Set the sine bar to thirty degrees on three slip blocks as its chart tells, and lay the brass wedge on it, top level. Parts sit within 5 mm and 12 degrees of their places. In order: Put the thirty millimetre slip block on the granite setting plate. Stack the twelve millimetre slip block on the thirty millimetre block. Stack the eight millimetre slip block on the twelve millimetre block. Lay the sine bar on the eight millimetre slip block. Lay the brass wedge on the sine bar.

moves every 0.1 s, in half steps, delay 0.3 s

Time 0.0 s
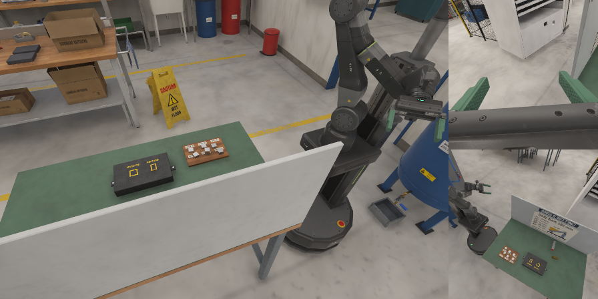C546 R641615378456531416413510549110e610554483

hold
B500498501
B501492503
R499500502 B502485507
B503477510
B503469514
B504462517
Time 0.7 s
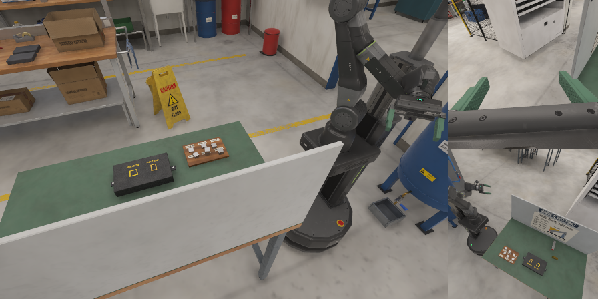C546 R641615379456531416413509549110e610554484

B505456520
B506450522
B507445524
B508440526
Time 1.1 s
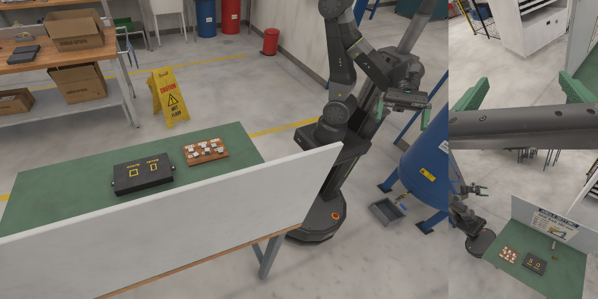C546 R638615392460531414411509545110e603554493

B508436528
B508433530
B509431531
B509430532
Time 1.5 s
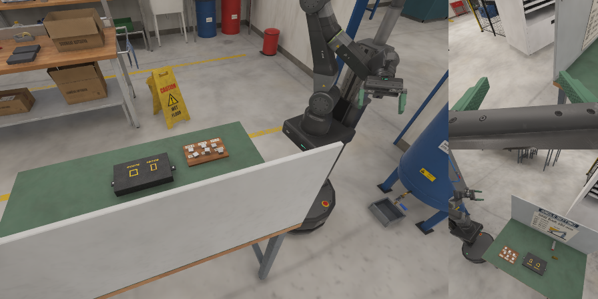C546 R632615413467531411408509538110e589554510

B509429532
B509430531
B509431531
B509433530
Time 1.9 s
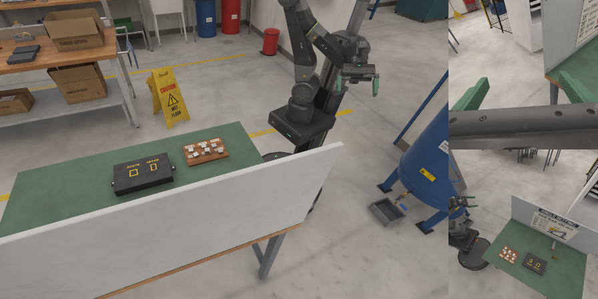C546 R622615438475531408405510529110e571554531

B509435529
B508439527
B507443525
B506448523
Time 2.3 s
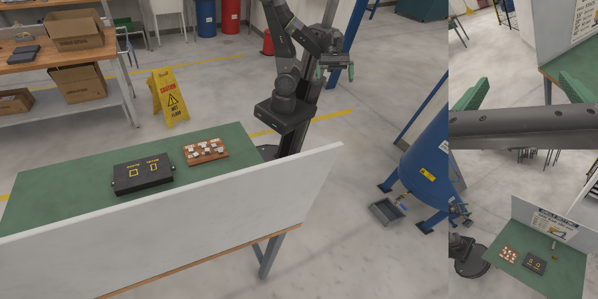C546 R609615461484531406402510520110e550554549

B505454520
B505461518
B504468515
B503475511
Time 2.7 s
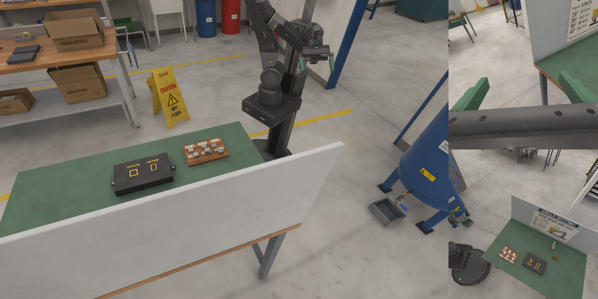C546 R598615479491531405401510512110e531554563

B502482508
B501489505
hold
hold
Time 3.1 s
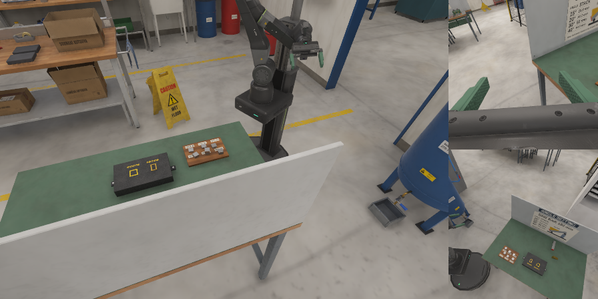C546 R591615489495531405401510508110e520554570

hold
hold
hold
R482508490503508500460
